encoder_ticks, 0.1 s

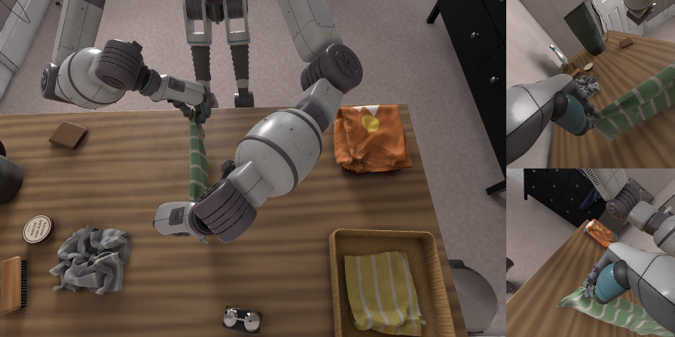R joints 69 31 -43 126 76 -89 -17, 512 19 965, 0 0 -100, -2 100 0, 0, tips 18 43 154, 30 59 154, 6 60 155. L joints 94 25 -56 70 93 -79 -52, 841 31 966, 0 -5 -100, -3 100 -5, 0, tips 22 -45 153, 30 -64 155, 7 -62 153. Torso joints 444. Base. Camera 989 235 1641, -41 -6 -91, -2 100 -6
2838,2402,1557,3483,2912,1038,1850,0,18,43,154,30,59,154,6,60,155,3118,2330,1412,2848,3107,1144,1460,0,22,-45,153,30,-64,155,7,-62,153,444,0,0,2048

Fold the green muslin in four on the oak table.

2851,2415,1574,3489,2941,1025,1854,0,26,83,136,28,36,143,8,48,148,3129,2317,1416,2847,3110,1142,1474,1,27,-82,136,28,-37,142,7,-51,147,444,0,0,2048
